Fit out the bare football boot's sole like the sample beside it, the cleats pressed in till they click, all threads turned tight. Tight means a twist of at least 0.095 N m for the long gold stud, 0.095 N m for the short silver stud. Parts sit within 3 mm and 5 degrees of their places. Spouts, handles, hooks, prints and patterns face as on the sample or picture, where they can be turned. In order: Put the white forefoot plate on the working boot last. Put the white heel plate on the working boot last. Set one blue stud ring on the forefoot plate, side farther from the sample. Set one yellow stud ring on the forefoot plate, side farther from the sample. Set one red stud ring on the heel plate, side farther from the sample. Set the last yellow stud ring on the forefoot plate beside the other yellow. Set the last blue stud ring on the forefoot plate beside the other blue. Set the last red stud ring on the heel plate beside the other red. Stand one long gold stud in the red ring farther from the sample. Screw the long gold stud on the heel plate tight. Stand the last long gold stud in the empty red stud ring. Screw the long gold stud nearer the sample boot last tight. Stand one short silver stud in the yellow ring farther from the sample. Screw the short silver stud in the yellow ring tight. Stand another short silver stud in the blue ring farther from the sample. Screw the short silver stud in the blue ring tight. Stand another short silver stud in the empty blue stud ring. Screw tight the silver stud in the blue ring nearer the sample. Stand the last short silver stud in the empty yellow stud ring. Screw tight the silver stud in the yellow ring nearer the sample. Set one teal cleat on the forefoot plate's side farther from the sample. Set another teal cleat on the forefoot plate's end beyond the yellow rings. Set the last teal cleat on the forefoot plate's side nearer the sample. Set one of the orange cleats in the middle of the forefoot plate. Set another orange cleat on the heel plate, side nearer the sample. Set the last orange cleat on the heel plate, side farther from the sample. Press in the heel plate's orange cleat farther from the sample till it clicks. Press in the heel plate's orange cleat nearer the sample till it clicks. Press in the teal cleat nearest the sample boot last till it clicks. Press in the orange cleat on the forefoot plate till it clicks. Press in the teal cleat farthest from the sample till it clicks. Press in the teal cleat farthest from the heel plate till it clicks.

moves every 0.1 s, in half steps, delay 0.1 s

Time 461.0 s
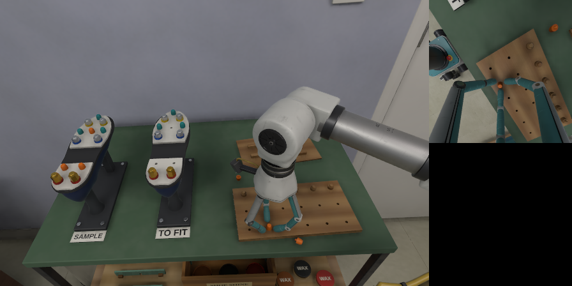C542 R523645328500600500584500554021t500483699i514508700m485509700e598580280

Rt500504500i496498500m505497500
Rt500504500i496498500m505497500
Rt500504500i496498500m501499499
Rt500499500i499500500
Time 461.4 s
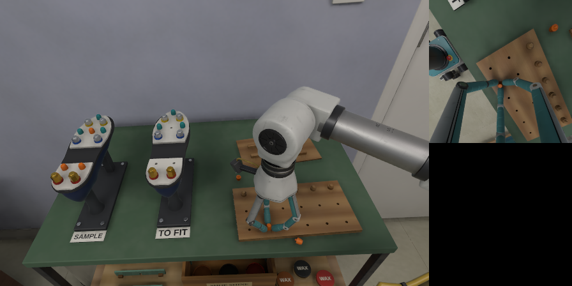C542 R523645328500600500584500554011t500488699i510506700m490506700e598580280

Rt500503498i495497497m507495497
Rt500508497i490494495m513492495
Rm512494496
Ri491495497
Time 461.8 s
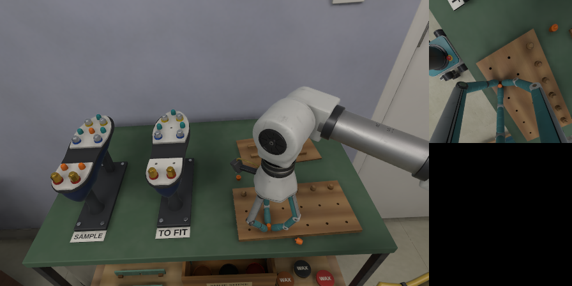C542 R523645328500600500584500554009t500488699i509505699m491506699e598580280

hold
Rm510493496
hold
hold
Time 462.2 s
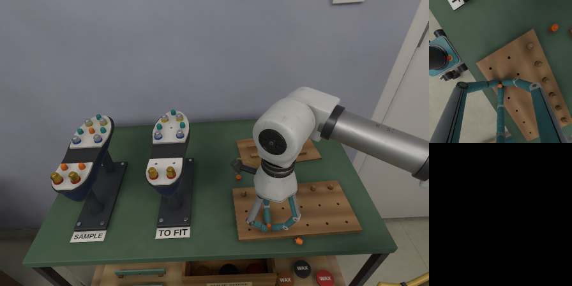C542 R523645328500600500584500554009t500489699i509505699m491506699e598580280

hold
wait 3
R492476502
R486454508
R469428523e479456535
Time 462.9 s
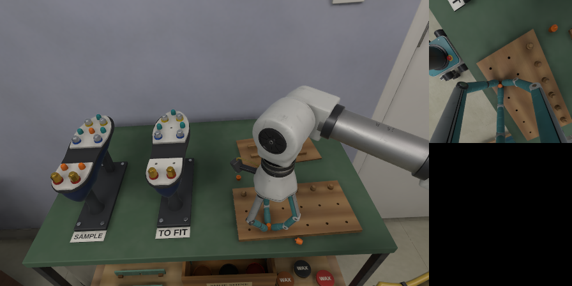C542 R523644328500600500584500554009t500489699i509505699m491506699e597580280

R451416538e464434557
R434410556
R422410565
R418410569
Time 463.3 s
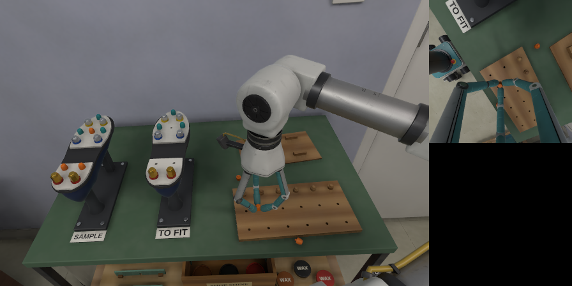C542 R516631335500600500584500554009t500489699i509505699m491506699e593571288

R415412571
R413416573e423430573
R411418575
R409424577
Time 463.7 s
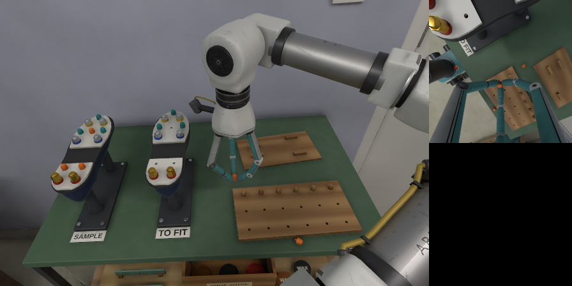C542 R503618347500600500584500554009t500489699i509505699m491506699e581558302

R407428579
R405436581
R403442583e398460564
R401448583e394464560
